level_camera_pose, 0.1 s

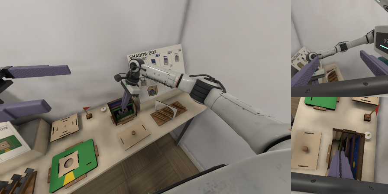R -132 446 379, -36 92 -17, -51 -4 86, 3. L -203 131 175, 96 7 28, 28 -2 -96, 128. Base. Camera 557, 0 70 72, 100 0 0
R467612345464592483449496586003 L449533294596507528528498404128 B500500500

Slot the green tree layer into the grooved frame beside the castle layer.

R467612345464592483449496586018
